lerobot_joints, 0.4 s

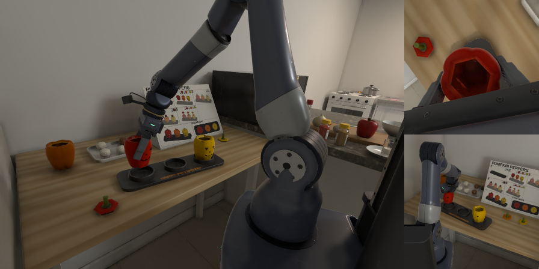R joints 16 28 100 31 43 101, 506 -46 968, 31 27 -91, 67 -75 1, 81. Torso joints 508. Base. Camera 117 431 1237, 32 -89 -33, -93 -35 5
{"j1.pos": 15.8, "j2.pos": 27.6, "j3.pos": 99.8, "j4.pos": 30.5, "j5.pos": 42.8, "j6.pos": 101.5, "grip.pos": 74, "t1.pos": 507.6, "forward.pos": 0.0, "left.pos": 0.0, "turn_left.pos": 0.0}

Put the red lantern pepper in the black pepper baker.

{"j1.pos": 14.0, "j2.pos": 25.7, "j3.pos": 104.6, "j4.pos": 27.3, "j5.pos": 32.8, "j6.pos": 120.4, "grip.pos": 66, "t1.pos": 507.6, "forward.pos": 0.1, "left.pos": 0.0, "turn_left.pos": 0.0}
